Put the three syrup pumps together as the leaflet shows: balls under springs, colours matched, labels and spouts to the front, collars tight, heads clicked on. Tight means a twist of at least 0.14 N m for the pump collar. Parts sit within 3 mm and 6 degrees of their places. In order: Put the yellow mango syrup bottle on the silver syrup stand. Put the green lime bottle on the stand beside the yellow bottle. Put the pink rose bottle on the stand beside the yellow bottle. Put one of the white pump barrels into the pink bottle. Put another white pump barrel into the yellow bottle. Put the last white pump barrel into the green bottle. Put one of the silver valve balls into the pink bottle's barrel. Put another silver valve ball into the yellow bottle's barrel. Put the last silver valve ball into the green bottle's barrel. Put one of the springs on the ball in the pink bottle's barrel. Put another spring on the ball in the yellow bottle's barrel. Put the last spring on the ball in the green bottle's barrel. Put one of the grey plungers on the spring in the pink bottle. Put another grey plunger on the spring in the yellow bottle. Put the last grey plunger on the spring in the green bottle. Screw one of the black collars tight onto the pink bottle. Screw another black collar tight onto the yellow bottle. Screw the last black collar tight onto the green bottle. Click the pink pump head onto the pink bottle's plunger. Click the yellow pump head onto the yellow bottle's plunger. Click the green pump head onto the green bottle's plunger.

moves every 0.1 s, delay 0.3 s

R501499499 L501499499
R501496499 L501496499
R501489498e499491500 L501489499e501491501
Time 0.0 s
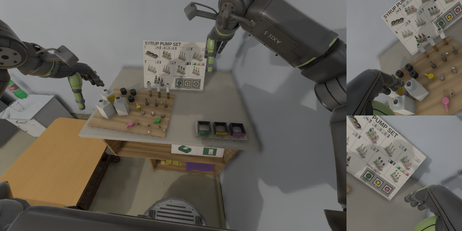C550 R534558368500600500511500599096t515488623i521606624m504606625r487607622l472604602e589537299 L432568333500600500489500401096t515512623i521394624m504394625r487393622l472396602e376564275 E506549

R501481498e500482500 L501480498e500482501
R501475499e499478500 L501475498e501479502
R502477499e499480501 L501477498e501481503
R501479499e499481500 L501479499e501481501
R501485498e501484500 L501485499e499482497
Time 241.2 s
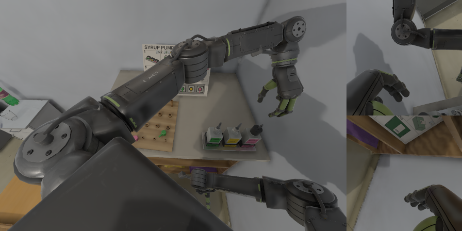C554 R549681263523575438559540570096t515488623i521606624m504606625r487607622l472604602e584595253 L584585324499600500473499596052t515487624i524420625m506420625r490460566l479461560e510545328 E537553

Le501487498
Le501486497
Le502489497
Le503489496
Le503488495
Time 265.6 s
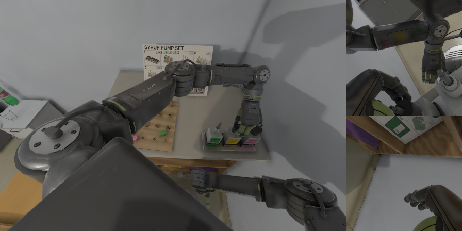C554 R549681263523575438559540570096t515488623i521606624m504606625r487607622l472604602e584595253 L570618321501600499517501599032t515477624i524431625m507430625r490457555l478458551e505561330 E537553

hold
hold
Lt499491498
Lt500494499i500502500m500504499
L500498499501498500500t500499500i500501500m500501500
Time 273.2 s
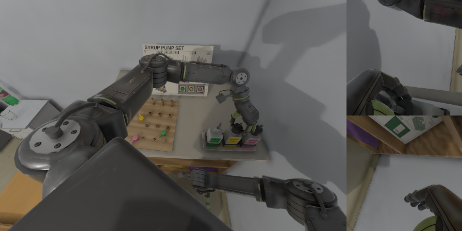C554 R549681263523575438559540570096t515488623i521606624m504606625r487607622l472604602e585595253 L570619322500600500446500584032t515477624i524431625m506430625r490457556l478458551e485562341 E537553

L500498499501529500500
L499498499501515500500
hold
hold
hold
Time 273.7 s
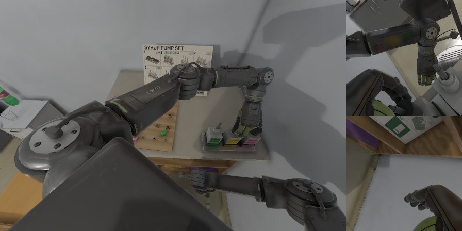C554 R549682263523575438559540570096t515488623i521606624m504606625r487607622l472604602e584595253 L570619321500600499522501598032t515477624i524431625m506430625r490457556l478458551e508562328 E537553

hold
hold
hold
L499498499500499500500t500491498i500504499m500504498
L499498500501497500500t500499500i500501500m500501500
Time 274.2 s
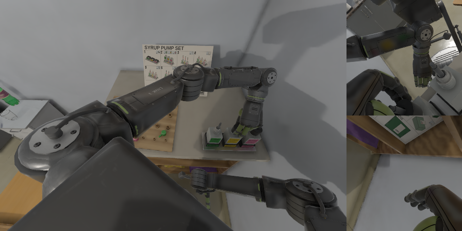C554 R549682263523575438559540570096t515488623i521606624m504606625r487607622l472604602e584595253 L570619321500600500529500596032t515477624i524431625m506430625r490457556l478458551e510561327 E537553

L499499500500492500500t500502500i500498500m500498500e494498505
L499499499500484500500t500504500i500496500m500496500
L499498499500468500500t500504500i500495500m500495500
L498498500500454500500e454503529
L498498501500447500500r500501501l500501501
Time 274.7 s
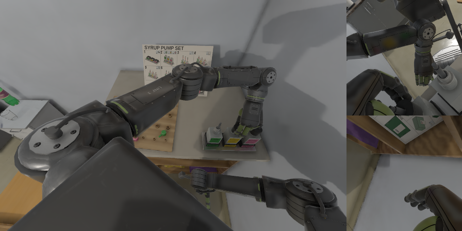C554 R549682263523575438559540570096t515488623i521606624m504606625r487607622l472604602e584595253 L570619322500600500524500597034t515479625i524430625m506429626r490457556l478458551e508561328 E537553

L498498500500446500500i500499500r500501502e451495523
L499498498499451500500t500499500r500502506l501502505e459487517
L500498498499457500500t500499500r500500505l501501504
L501499498500461500500r500501503l501502504e480478507
L500499498500465500500r500500502l500501504
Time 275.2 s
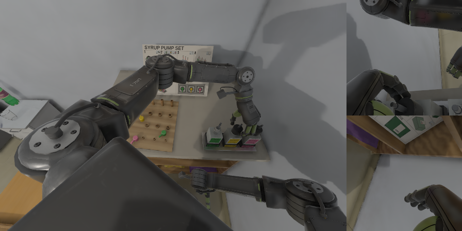C554 R549681263523575438559540570096t515488623i521606624m504606625r487607622l472604602e584595253 L570619322499600501445499584043t515483625i524425625m506425626r490458557l478459551e486560341 E537553

L500499499500469500500r500500502l500500504
L499500498499470500500r500500502e498491501
Re500500500 L499499498499468500500r500500502e497507501
Re500500500 L499500499500465500500r500500502e500516500
L500499500501464500500r500500502
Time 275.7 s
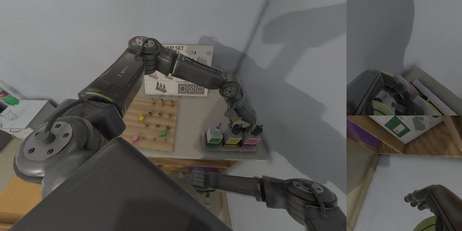C554 R549681263523575438559540570096t515488623i521606624m504606625r487607622l472604602e585595253 L570618322499600501404499528042t515482625i524425625m506424626r490459562l478461558e476549345 E537553

L501499499501459501500r500501501
L501499499500452501500r500501501
L501499499500448500500
L500500499501447501500e541508484
L500500499501446502500
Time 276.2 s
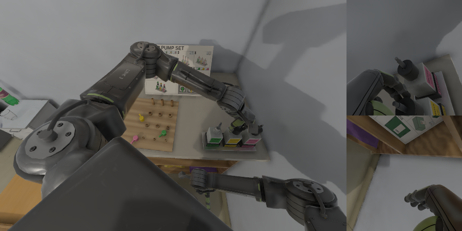C554 R549681263523575438559540570096t515488623i521606624m504606625r487607622l472604602e585595253 L570618322500600500407500463042t515482625i524425625m506424626r490459565l478461559e478554344 E537553

L500499500501445502500
L499500499500445502500e541508474
L499500498500445502500e541490473
L499499498500445502500e537483473
L500498499500445501500
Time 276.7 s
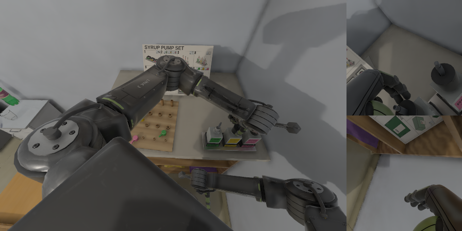C554 R549681263523575438559540570096t515488623i521606624m504606625r487607622l472604602e584595253 L570618322501600500481500402042t515482625i524425625m506424626r490460566l478461559e498561335 E537553

L500498499500446501500e528499473
L498500498500447502500e525493474
L499498499500458501500e518491480
L499498499500475500500
L499498500500486499500e504498495
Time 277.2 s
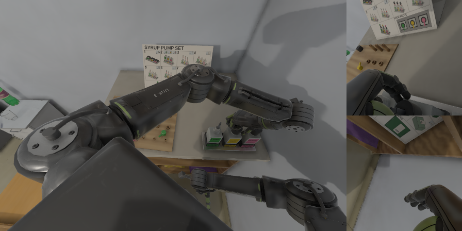C554 R549681263523575438559540570096t515488623i521606624m504606625r487607622l472604602e584595253 L570619322500600500575500433042t515482625i524425625m506424626r490460566l478461559e516558322 E537553

L498500497499490500500e507488493
L498500498500490501500e511473487
Re500499500 L499498500500489500500e513472482
L500497501500491499500e509481486
hold
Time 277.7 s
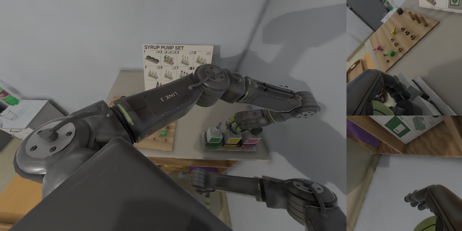C554 R549681263523575438559540570096t515488623i521606624m504606625r487607622l472604602e584595253 L570618321500600500597500476042t515482625i524425625m506424626r490460566l478461559e522553315 E537553

hold
hold
hold
hold
hold
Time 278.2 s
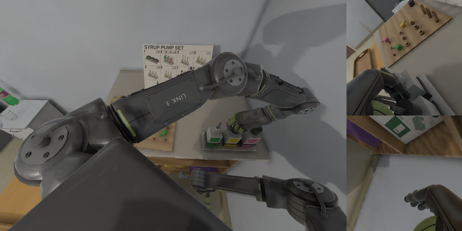C554 R549681263523575438559540570096t515488623i521606624m504606625r487607622l472604602e584595254 L570618322500600501599500488042t515482625i524425625m506424626r490460566l478461559e525544310 E537553

L498499498
hold
hold
Lt500498500i500502500m500502500
L499499500500501500500t500495500i500505500m500506500
L499499500500504500500t500495500i500505500
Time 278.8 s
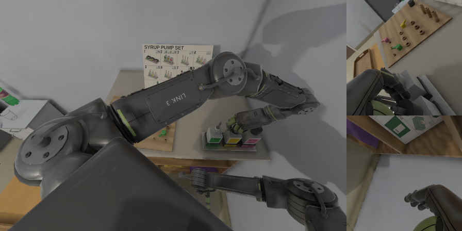C554 R549681263523575438559540570096t515488623i521606624m504606625r487607622l472604602e584595253 L570618322500600500599500488042t515482625i524425625m506424626r490460566l478461559e525544310 E537553

L498499500500508500500t500495500i500505500m500506500e498504505
L498499500500514500500t500500499i500505500m500501500
L498500500500530500500t500499500i500501500m500501500e490501514
L498500499500546499500t500492498i499503499m500504498r500500499e483503524
L499500500500553499500t501484497i499505498m500507497r500500497l501500497e477508529
L499499500500554499500t501480495i499508498m500509497e474513530
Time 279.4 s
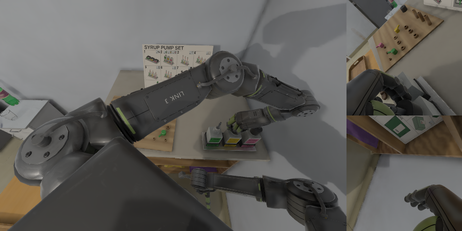C554 R549681263523575438559540570096t515488623i521606624m504606625r487607622l472604602e584595253 L570618322500600500597500476034t515479625i524430626m506430626r490460566l478461559e524544312 E537553

L499498500500554499500r500500497e471506529
L499498500501554498500t500482496r500500497l501500498
L500499500501554498500l501500498
L499499499500554499500r500500497l500500498e466483523
L499498499500554500500r500500497l500500498
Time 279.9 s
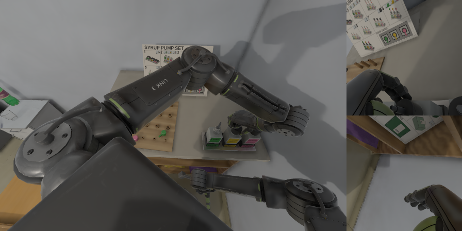C554 R549681263523575438559540570096t515488623i521606624m504606625r487607622l472604602e584595253 L570619322499600499536500407031t516477624i524431625m506431625r490460563l479461557e512548326 E537553

L499498499500554499500e460489521
L500498499499554499500t499483496r500499498l500499498
L500499499499553499500e464492514
L499499499500546499500
L500498499499538499500r499499499l500499499e485486503
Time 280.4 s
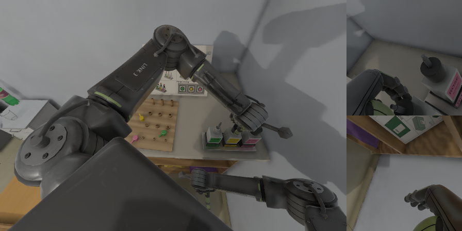C554 R549681263523575438559540570096t515488623i521606624m504606625r487607622l472604602e584595253 L570619322500600501439500421031t516477624i524431625m506430625r490460559l479460554e493540339 E537553

L500498499499534499500
L501498500499529499500
L501498501500524499500r500499499l500499499
L501498501500522499500t500487497i499506499m500507498e497511503
L500499499500522500500t500488498m500506498r500499499e491531508
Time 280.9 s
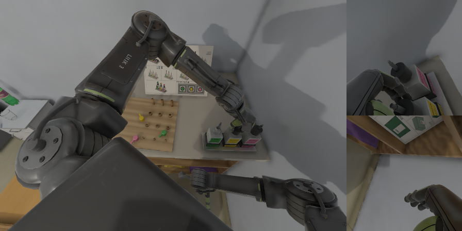C554 R549681263523575438559540570096t515488623i521606624m504606625r487607622l472604602e585595253 L570619321500600501400500492031t515477624i524431625m506430625r490459557l478459552e482534342 E537553

L499499499500522500500r500499499e488544509
Re501499500 L499499500501527500500e493549505
L500499500501534499500e503552499
L500499499500539499500e512548493
L499499499500545499500t500487497
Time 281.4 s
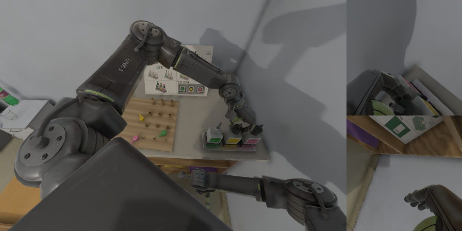C554 R549681263523575438559540570096t515488623i521606624m504606625r487607622l472604602e584595253 L570619322500600500406500534032t515478624i524431626m507430625r490458556l478458551e479543344 E537553

L500500499500551499500t500485496i499507498m499508497
L501499498501554499500t500483496i499508498
L500499497501554500500t500482496e556495471
L500499498501546500500
L500498499501535500500t501483496m500509498
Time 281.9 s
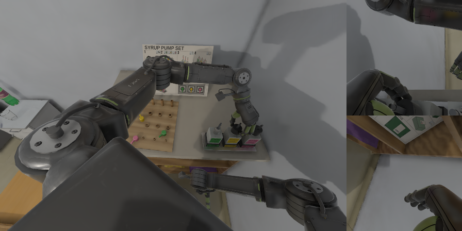C554 R549682263523575438559540570096t515488623i521606624m504606625r487607622l472604602e584595253 L570620322500600500448500585032t515478625i524431626m507430625r490457556l478458551e489563340 E537553

L499498499501520500500
L499498499502508500500
Lt500488498i499505499m501506498
L499498500
hold
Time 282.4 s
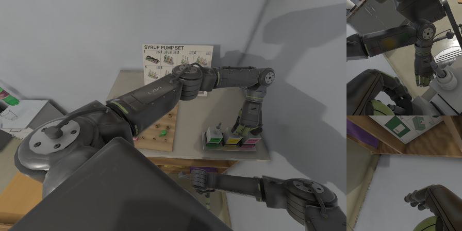C554 R549681263523575438559540570096t515488623i521606624m504606625r487607622l472604602e584595253 L570619321500600499526501597031t514477624i524431625m506430626r490457556l478458551e509562328 E537553

hold
L499498499500499500500t500490498i499505499m500505498
L499498499500497500500t500496499i500502499m500502499e500498501
L499498499500491500500t500501500i500499500m500499500e495496506
L499498500500484500500t500503500i500497500m500497500
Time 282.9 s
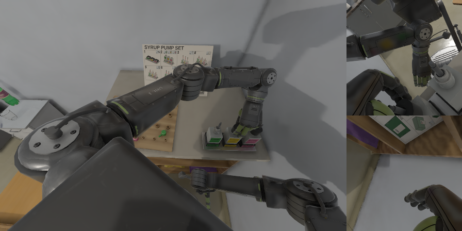C554 R549681263523575438559540570096t515488623i521606624m504606625r487607622l472604602e584595253 L570619322500600500529500596032t514478625i524431626m507430626r490457556l478458551e509561327 E537553

L499498500500470500500t500505500i500495500m500495500
L499498499500457500500t501505500i500494500m500495500r500501502l500500502
L498498500500451501500t501502500r500502506l501502505e452501526
L499498500500449500500i500498500m500499500r500501504l501503505
L500498499500450500500t500499500r500501507l500501504e459492517
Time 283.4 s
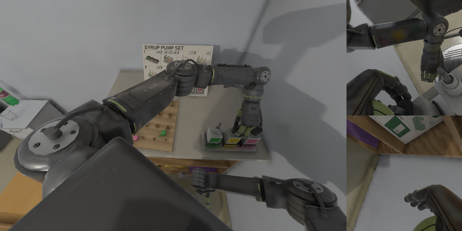C554 R549681263523575438559540570096t515488623i521606624m504606625r487607622l472604602e584595253 L570619322500600501503499600038t514481625i524428625m507427626r490457556l478458551e502561333 E537553

L500499498499452500500l500500503e466479513
L500499498499459499500i500501500r500501505l500500502
L500499498500466499500r500500502l500500502
L500499498500470500500r500500501
L500499498500471501500l500500501
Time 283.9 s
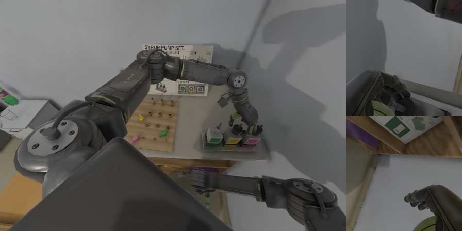C554 R549681263523575438559540570096t515488623i521606624m504606625r487607622l472604602e585595253 L570619322499600501422499562044t515483625i524424625m507424626r490459564l478460557e480556344 E537553

L499499498500471501500e498499501
Re499500500 L500499498500471500500e496519501
L500500500500470500500l501501501e497530500
L500499500500468500500e502529498
L500498500501469500500
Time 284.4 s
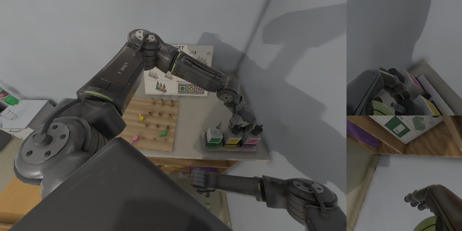C554 R549681263523575438559540570096t515488623i521606624m504606625r487607622l472604602e585595253 L570619322499600501401499514043t515482625i524425625m507424626r490460566l478460559e476547345 E537553

L501498499501481500500
L501499499500493500500
hold
hold
hold
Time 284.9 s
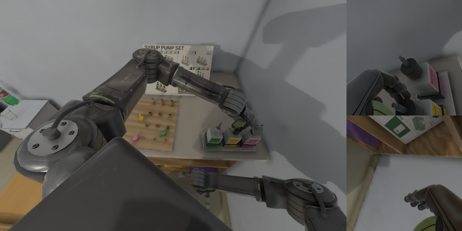C554 R549681263523575438559540570096t515488623i521606624m504606625r487607622l472604602e585595253 L570619322500600500409500459043t515482625i524425625m507424626r490460566l479461560e478558344 E537553

hold
L500499498
hold
hold
L500499499
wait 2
L500500498500502500500t500494500i500505500m500506500
L500500498500504500500
L500500499500508500500i500505500m500506500
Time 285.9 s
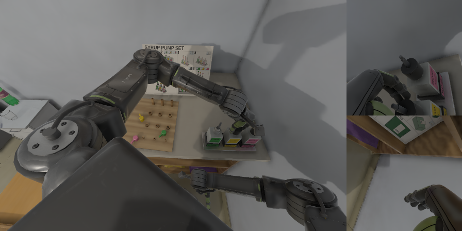C554 R549681263523575438559540570096t515488623i521606624m504606625r487607622l472604602e585595253 L571619322500600500409500458043t515482625i524425625m507424626r490460566l479461560e478558344 E537553

L500499500501513500500t500501500i500505500m500506500
L500499499500522500500i500506500m500501499
L499499498500531500500t500494499i499502500m500503499
L499499499500534499500t500485497i499503499m500504498r500500498l500500498e495490502
L500499499500533499500t501479495i499506498m499507497r500500497e500488501
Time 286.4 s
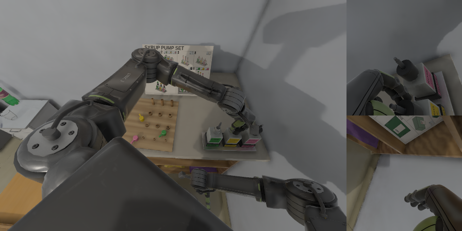C554 R549681263523575438559540570096t515488623i521606624m504606625r487607622l472604602e585595253 L571619322500600500404500474034t516480625i524431626m507431626r490460566l479461560e477558344 E537553

L500498499500532499500i499508497m499508497l501500497
L501498499500532499500t500482496i499510498m500510497r500500497l501499497
L501498499500534499500r500500497
L500498498500535499500l500500498
L499498498500536499500r500500497l500500498
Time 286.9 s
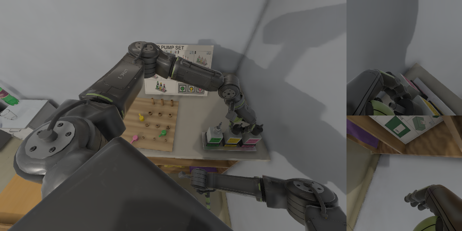C554 R549681263523575438559540570096t515488623i521606624m504606625r487607622l472604602e585595253 L570619322499600500404499528031t516477624i524430625m506430625r490460563l479461558e475553345 E537553

L500498498500536500500e528507490
L500499498500536500500r500499497l500499498
L500498499501536499500
L500499499501536499500
L500499499500536500500t497482495r499499498l500499498
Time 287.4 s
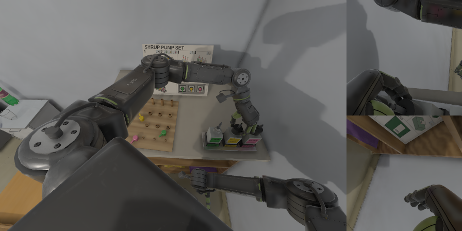C554 R549681263523575438559540570096t515488623i521606624m504606625r487607622l472604602e585595253 L571619321499600500446500584031t516477624i524431626m507431626r490460559l479460554e484561341 E537553

L499499498500532500500
L499499498501526500500t493482495m500508497e528493482
L499499499500489500500t492482495r500498499
hold
hold
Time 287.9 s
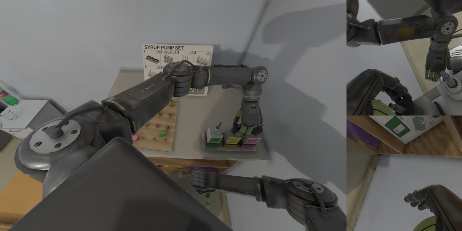C554 R549681263523575438559540570096t515488623i521606624m504606625r487607622l472604602e584595253 L570619321500600499501501600031t520477624i524431626m506432625r490458556l478459551e502563333 E537553

L500498499
hold
hold
hold
hold
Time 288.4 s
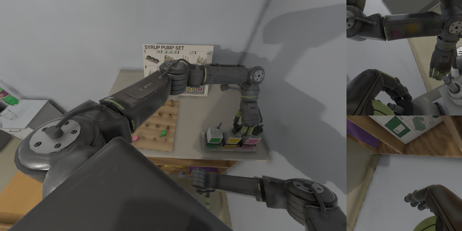C554 R549681263523575438559540570096t515488623i521606624m504606625r487607622l472604602e585595253 L571619321500600499492501600031t516477624i524431626m506430626r490457556l478459551e499562334 E537553

L499499499501506500500t497476493i498512496m500513496
L500499499501512500500t497475492
L500499498501514500500i498513496
L500499499500513500500t495474492
L499499499500499500500
Lt491474492
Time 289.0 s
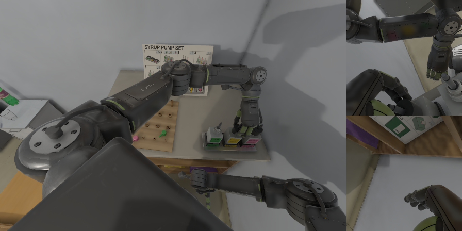C554 R549681263523575438559540570096t515488623i521606624m504606625r487607622l472604602e585595253 L571619321500600500497500600031t517477624i524431625m506431625r490457556l478459551e502562333 E537553

hold
hold
hold
Lt494478493i499511497m500510496
L500498499t496491498i500505499m500504499
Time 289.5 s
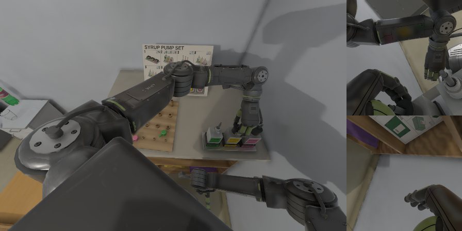C554 R549681263523575438559540570096t515488623i521606624m504606625r487607622l472604602e585595253 L571619321500600500503500600030t518477624i523431625m506431626r490457556l478459551e503562332 E537553

L500497499t500501500i500499500m500499500
Lt500503500i500497500m500497500
L499496499t499504500i500495500m500495500
L499493498t498510500i500489500m500488500r500502504l500500502
L499485499t497508500i500491500m500490500l500501503
L499477499500499500500i500495500m500494500r500502507l501502506
L498468500500495500500t498501500r500500504
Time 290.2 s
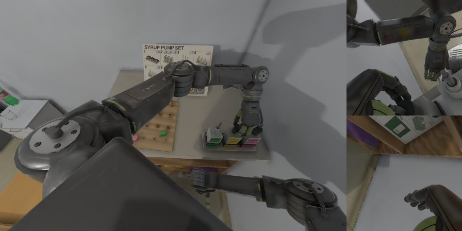C554 R549681263523575438559540570096t515488623i521606624m504606625r487607622l472604602e584595253 L571619321500600500503500600037t519480624i524428625m506428626r490457556l478459551e503562332 E537553

L494464501500490500500r500500504l500500503e485481512
L483470507500481500500r500500502l500500502
L471480512500472501500m500501500r500500502l500500502
L461488517500468500500r500500502l501501502
L456493520500468500500
